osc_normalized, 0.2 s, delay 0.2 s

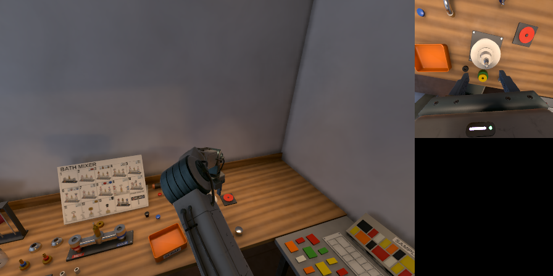R 657 5 193, 0 0 -100, 41 -91 0, 70. Base. Camera 14 135 838, 88 -15 -45, -16 -99 0

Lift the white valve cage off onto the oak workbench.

[0.058, 0.019, -0.113, -0.002, 0.005, -0.222, -0.27, 0.000, 0.000, 0.000]
